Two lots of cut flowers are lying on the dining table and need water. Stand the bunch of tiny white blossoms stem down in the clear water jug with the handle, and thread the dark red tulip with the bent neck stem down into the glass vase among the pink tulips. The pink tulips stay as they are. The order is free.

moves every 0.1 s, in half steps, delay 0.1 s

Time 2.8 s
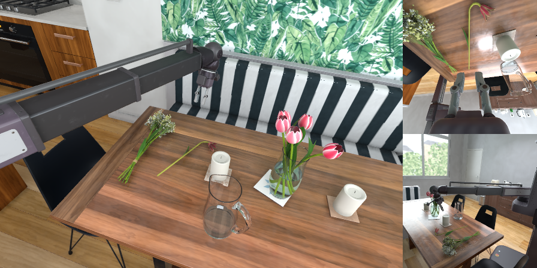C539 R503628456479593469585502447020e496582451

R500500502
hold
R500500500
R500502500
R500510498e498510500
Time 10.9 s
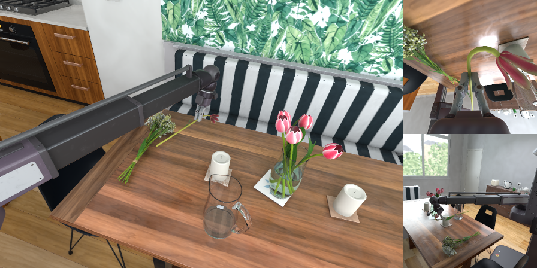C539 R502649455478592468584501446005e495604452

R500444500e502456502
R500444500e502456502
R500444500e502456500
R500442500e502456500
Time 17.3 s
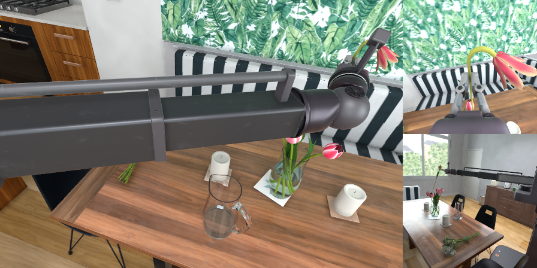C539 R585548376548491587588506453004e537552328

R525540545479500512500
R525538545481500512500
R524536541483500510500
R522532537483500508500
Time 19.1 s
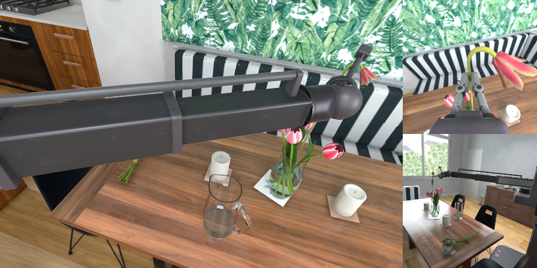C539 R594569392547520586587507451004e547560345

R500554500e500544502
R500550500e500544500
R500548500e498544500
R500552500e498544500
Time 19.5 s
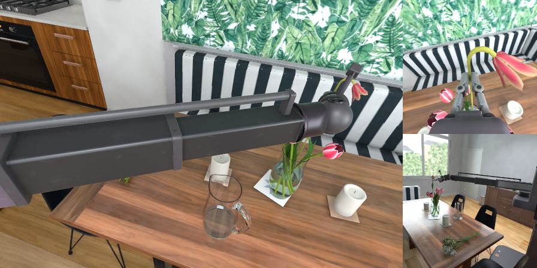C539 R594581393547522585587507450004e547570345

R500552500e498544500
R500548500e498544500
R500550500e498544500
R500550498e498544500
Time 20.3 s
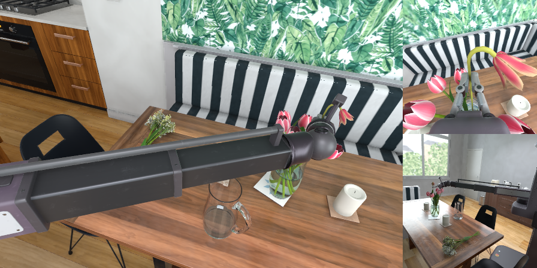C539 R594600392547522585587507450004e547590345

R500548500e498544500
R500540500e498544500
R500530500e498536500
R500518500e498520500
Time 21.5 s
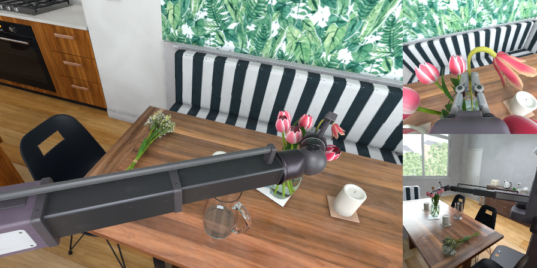C539 R594613392547520586587507451007e547603345

hold
hold
hold
R498500498
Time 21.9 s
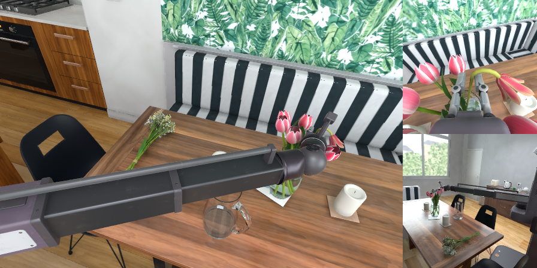C539 R594613392547520586587507451016e547603345

R493500491
R488500483
R483498474
R480500467
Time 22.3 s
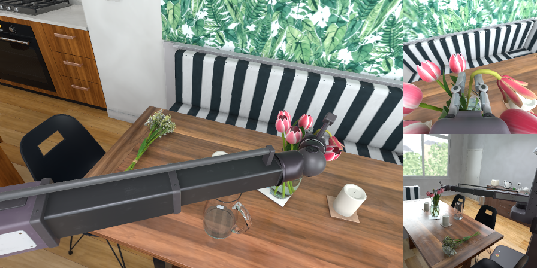C539 R593613391547520586587507451016e546603343

R474500459
R469500454
R467500452
R469500454
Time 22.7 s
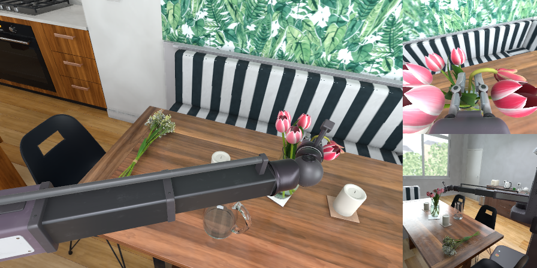C539 R588613382547520586587507450016e540603335

R474500461
R479500469
R484500478
R491500487
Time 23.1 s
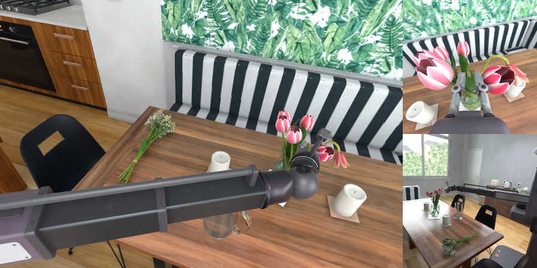C539 R582613374547520586587507451016e534603327

R497500494
hold
hold
R489508491492502499500
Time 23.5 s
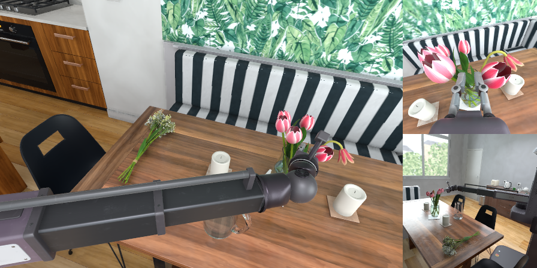C539 R580613372547520586587507451016e533603326

R474518485486502498500
R455526491480500500500
R439536503475498503500
R422542527473494507500
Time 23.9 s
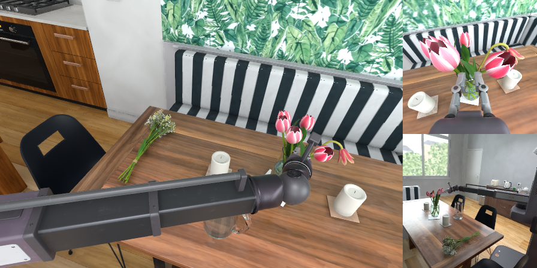C539 R575616370548527583586502450016e527603325

R412544550473488511500
R410542566476486515500
R411538570478486518500
R415536573480486518500
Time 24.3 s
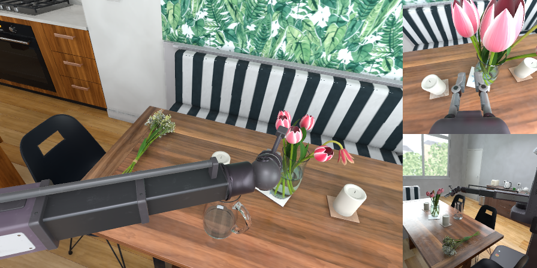C539 R557625379539546580590499456016e513603334

R415534575482486518540
R415532577482486520540
R415530575482486520540
R413528575484486520540
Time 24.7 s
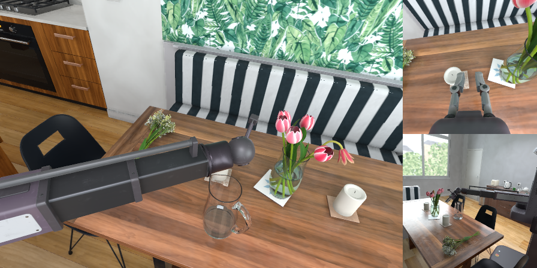C539 R540632394526560576593505464020e503603350

R411528574484488520534
R411528572482490520500
R409524572480490520500
R408524570480490518500
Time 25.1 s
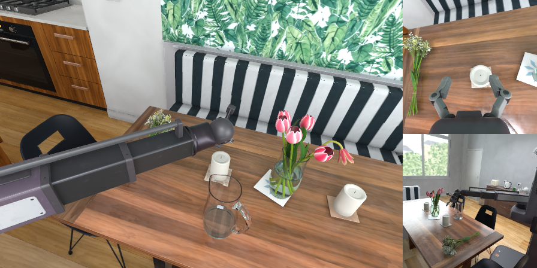C539 R519639412508573567595516472069e493603368

R406522568478490518500
R406520566478490518500
R404518564476492517500
R402518563476492517500
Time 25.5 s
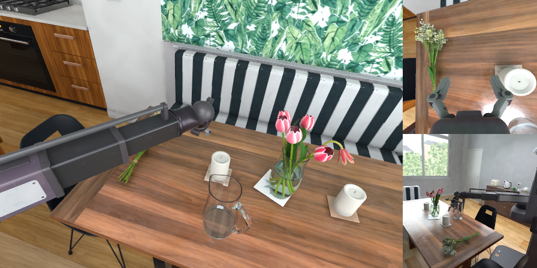C539 R498643427493584555594524475070e481603386

R402516561476492517500
R402514561474492515500
R400510561472494513500
R400508561472494513500
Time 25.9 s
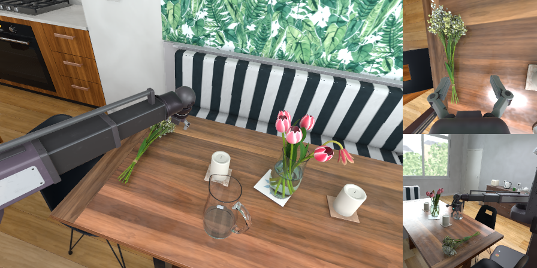C539 R477647441480591537592531475070e468603405

R405506560475492511500
R417504555477492509500
R434502549481494508500
R453500539487494507500
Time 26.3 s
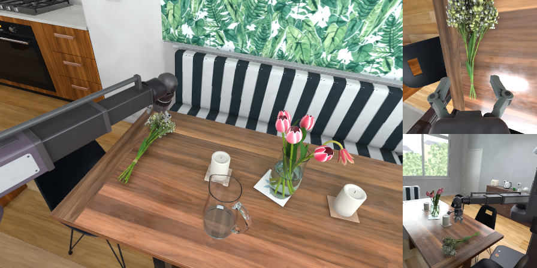C539 R458648452472594520591533473070e455603425

R471500529491494505500
R486500517
hold
hold
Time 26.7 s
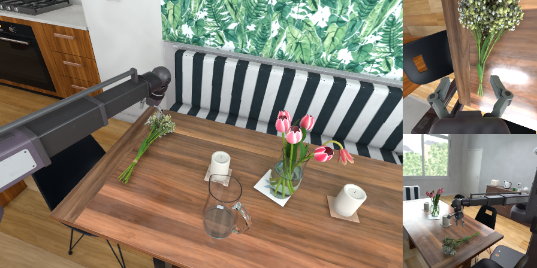C539 R449649460468594509590534474070e450603435

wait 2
R500500500
R500506500e500506500
R500518500e500518500
R500532500e500532500
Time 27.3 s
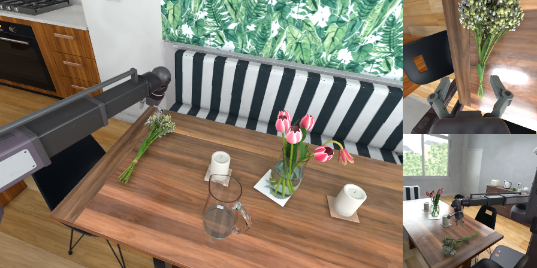C539 R449649460468594510590534474070e450603435

R500544500e500540500
R500554500e498544502
R500556500e496544502
R500556500e498544502
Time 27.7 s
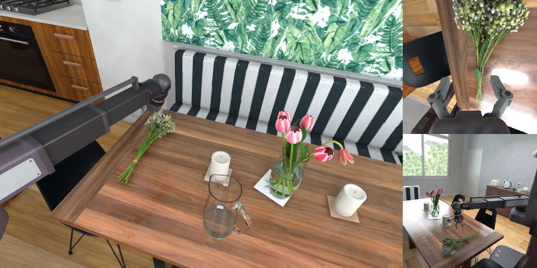C539 R449657460468594509591533474070e450611435

R500556500e500544500
R500554500e500544500
R500554500e500544500
R500554500e500544500
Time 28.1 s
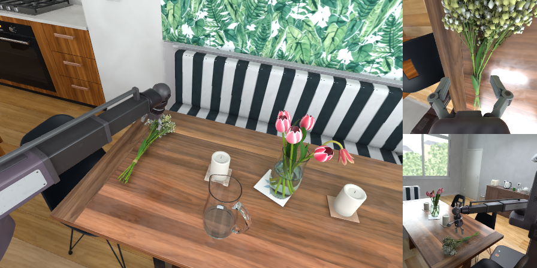C539 R449668460469595509591533474070e450621435

R500554500e502544500
R500556500e500544500
R500554500e500544500
R500550500e502544500
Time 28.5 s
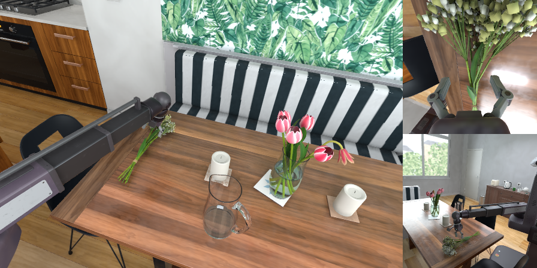C539 R449676460469594509591533474070e450631435

R502540500e506542499
R502524500e504526498
R500508498
hold
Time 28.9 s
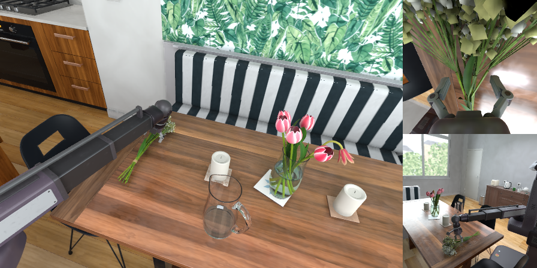C539 R449685460468594510590534474070e450640435

R500498500
hold
hold
R500500500500500500460
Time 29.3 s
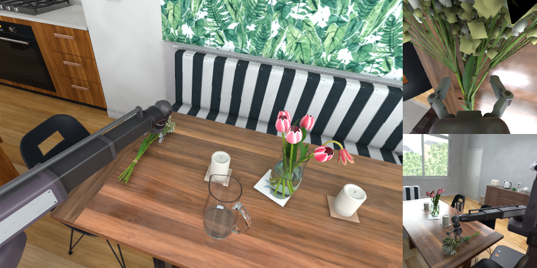C539 R449686460467594510590534474070e450640435

R500500500500500500460
R500500500500500500460
R500500500500500500460
R500500500500500500468
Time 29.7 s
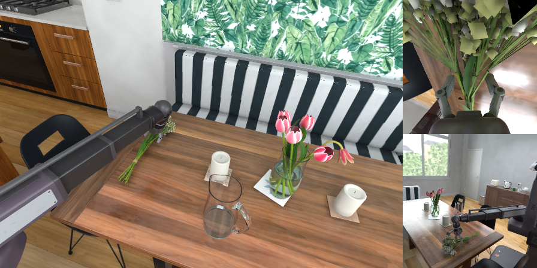C539 R449686460467594510590534474049e450640435

hold
hold
hold
hold
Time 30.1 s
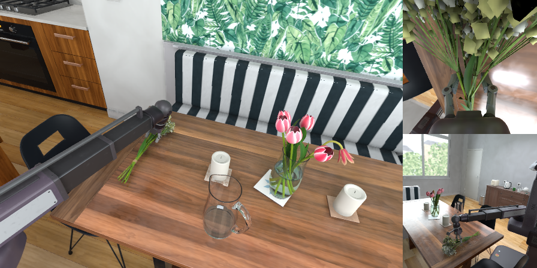C539 R449686460467594510590534474040e450640435

hold
R500500500
R500494500e500494500
R500486500e500486500
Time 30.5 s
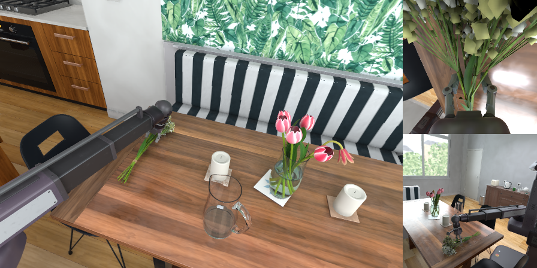C539 R449686460467594510590534474039e450640435

R500476500e500476500
R500468500e500468500
R500460500e502462500
R500452500e502458500
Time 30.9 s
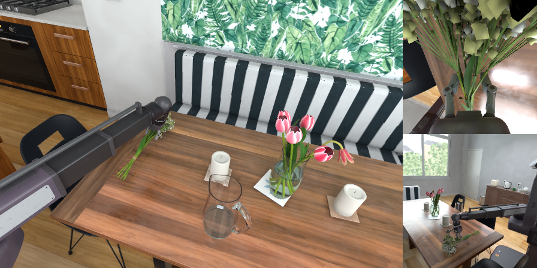C539 R449681460467594510590534474039e450635435

R500446500e504456498
R500442500e506456499
R500444500e504456498
R500442500e502456500
